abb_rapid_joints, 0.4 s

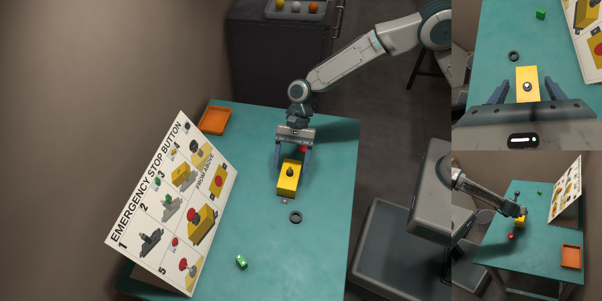R joints 2 32 19 100 38 53 69, 537 250 93, -12 63 -77, 98 19 0, 76. Torso joints 430. Base. Camera 349 817 893, 38 -52 -77, -87 -48 -11
MoveAbsJ [2.1,32.2,19.4,100.4,38.1,52.8,68.9], vmax, fine, tool0;
g_MoveTo 75.6;
Set_torso [430.0];
Set_base [0.0,0.0,0.0];

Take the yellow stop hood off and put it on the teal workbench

MoveAbsJ [2.1,33.1,19.4,100.8,38.3,51.7,67.7], vmax, fine, tool0;
